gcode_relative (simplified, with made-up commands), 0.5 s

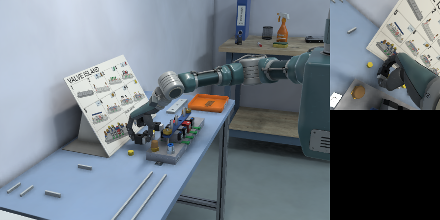R 636 -112 46, 1 1 -100, 100 9 1, 37, tips 15 21 124, 24 73 125, 6 73 125, -10 41 57, -21 40 52. Base. Camera 52 859 556, 42 -84 -34, -89 -45 -1

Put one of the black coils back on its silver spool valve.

G91 G1 X-53.9 Y-28.0 Z92.7 A0.0 B0.0 C0.0 S21.6
